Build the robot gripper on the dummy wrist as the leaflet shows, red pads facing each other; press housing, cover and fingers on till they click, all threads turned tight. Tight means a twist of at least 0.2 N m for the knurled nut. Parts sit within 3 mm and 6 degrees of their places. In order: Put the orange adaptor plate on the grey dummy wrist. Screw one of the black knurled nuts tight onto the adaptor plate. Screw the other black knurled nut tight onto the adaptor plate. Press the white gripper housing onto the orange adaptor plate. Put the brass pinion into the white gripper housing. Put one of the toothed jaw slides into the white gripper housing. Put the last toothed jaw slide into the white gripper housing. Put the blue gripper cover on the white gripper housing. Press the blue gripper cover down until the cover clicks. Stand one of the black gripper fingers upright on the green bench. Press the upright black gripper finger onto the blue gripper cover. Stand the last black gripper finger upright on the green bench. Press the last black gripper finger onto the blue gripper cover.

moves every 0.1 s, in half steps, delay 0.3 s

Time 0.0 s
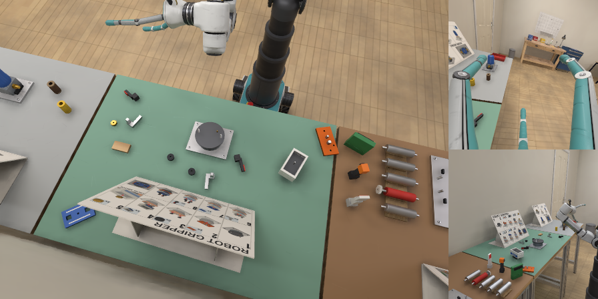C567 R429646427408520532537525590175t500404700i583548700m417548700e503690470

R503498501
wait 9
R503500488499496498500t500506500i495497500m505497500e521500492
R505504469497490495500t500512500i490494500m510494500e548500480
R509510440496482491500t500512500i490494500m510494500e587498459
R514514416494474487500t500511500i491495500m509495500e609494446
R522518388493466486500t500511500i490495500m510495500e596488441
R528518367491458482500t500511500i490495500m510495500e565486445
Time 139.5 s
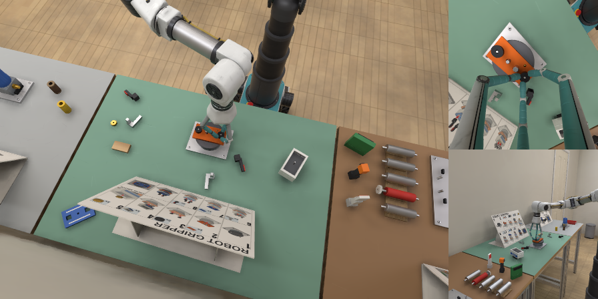C567 R501701345499600499600501499017t500487699i520507699m491504699e444625418

hold
Rt501520492i465499488m521481488
hold
Rt501520492i464500488m521480488
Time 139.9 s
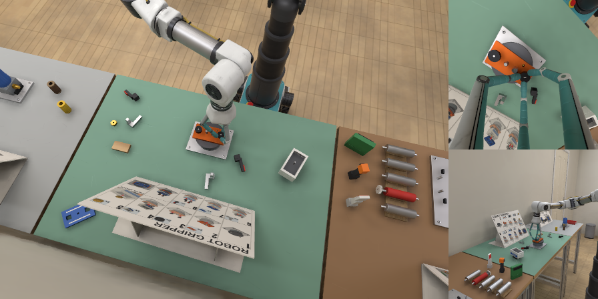C567 R500701345499600499599500485017t500487699i521506699m492507699e445625418

hold
Rt501520493i464501488
R504496503500500500500t501520493i463502488
Rt501520493
Rt501519493m521479488
Rt501517493m522482487
Rt500517492i468492488m522496490
Rt500517493
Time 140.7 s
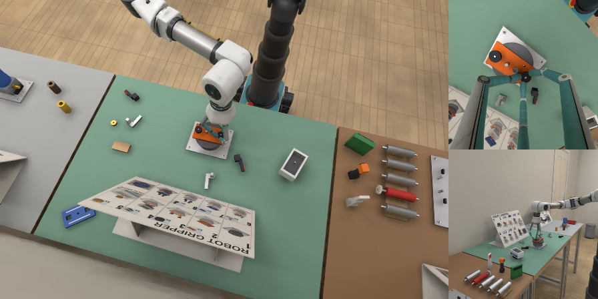C567 R499701345499600500599501485014t500491698i520510699m493495696e444625418

R504498500500500500500
Rt500516493
Rt500515493m521496490
hold
R503498501500500500500t500514494m520496491
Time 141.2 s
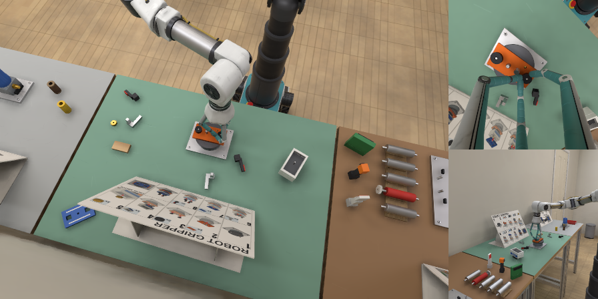C567 R499701346499600500599501485013t500492697i520511699m494496696e444625418

Rt500513494m520497491
hold
Rt500512494
Rm519497491
R510496502t500504497i484495495m508500496
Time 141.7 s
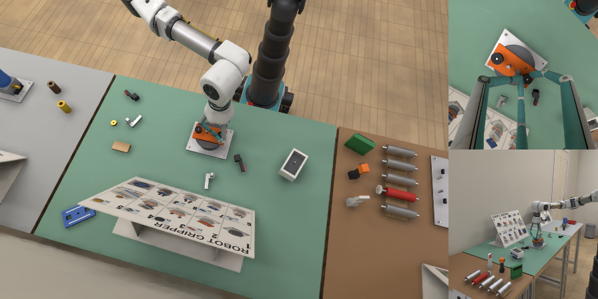C567 R499702346499600501599501485012t500493696i519512699m494497695e444625418

R519496502499502498500t500496500i500499500m497504501
R523496502t500495500i501500500m496505501
Rt500495501i502501500m496507502
R517498503t500497500i502503500m497508502
R512500503499498498500i503502500m497509502
R512500503t500493501i504502500m489515504
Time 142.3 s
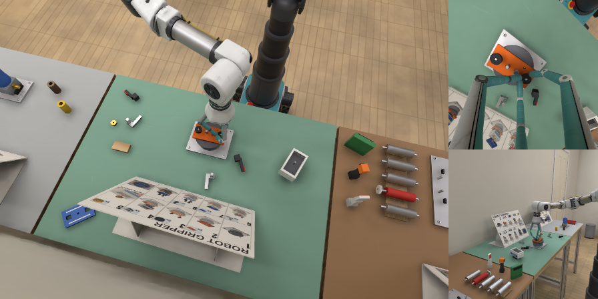C567 R500701346499600500599501484019t500487696i520511699m490495694e445625418

Rt500492503i502501501m490515504
Rt500491504i500499500m491513503
R504498503t500492504i498498500m498505501
Rt500492504i497498500m501499500
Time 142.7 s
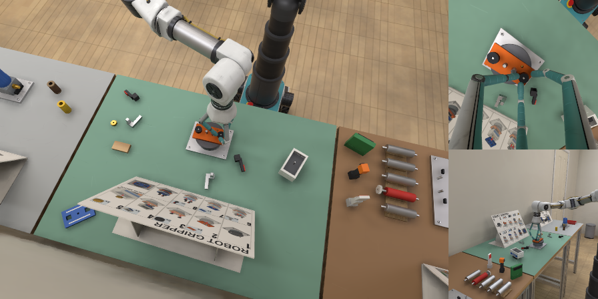C567 R501701346500600500599500484030t500482696i524514699m483506697e445626418

Ri497498500
Ri498499500
R497502504t500493502m501499500
Rm501499500
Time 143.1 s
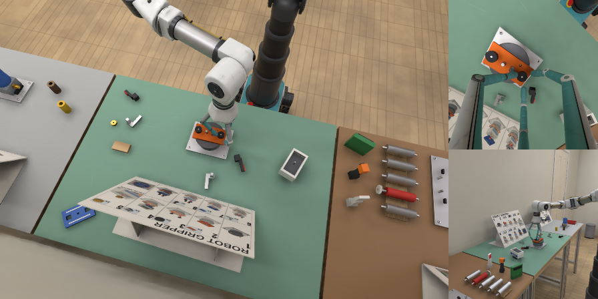C567 R502700346500600500599500484036t500478699i522512699m478513700e445625418

Rt500492502
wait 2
R499498503500494500500t500489501i501501500m498501500
R499496503500488500500t500488501
R497492504500474500500t500487501
R497490504500458500500
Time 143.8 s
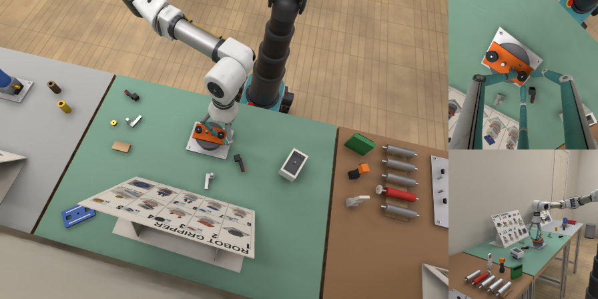C567 R502700346500600500599500484033t500479700i521512699m480512699e445625418

R497490504501428502500t500489501
R499494503501404502500
R503498501500386500500t500502500
R504502500500382500500t500508499
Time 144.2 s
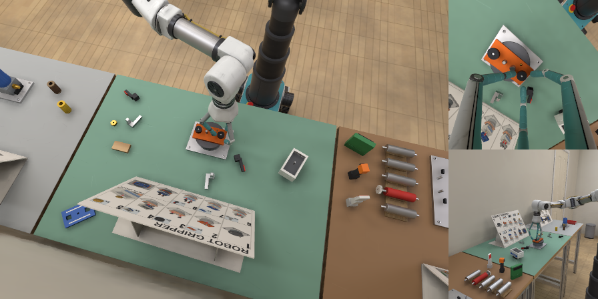C567 R502699346500600500600500500040t500471700i522513699m478513699e444624418

R504506500500378500500t500509499
R504508500500376500500e497480495
R504510500500384500500
R504510500500402500500
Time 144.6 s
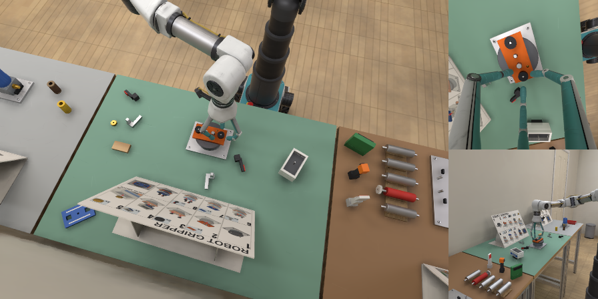C567 R502699346500600500581500558040t500471700i522513699m478513699e444621417

R504506500500436500500
R504502503500466500500
hold
hold
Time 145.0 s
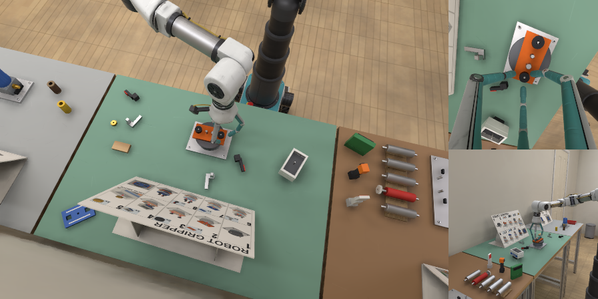C567 R502701346500600500532500595038t500474700i522513699m478513699e444619416

hold
hold
R503498501500504500500t500505500i496498500m504498500
R502498499498508501500
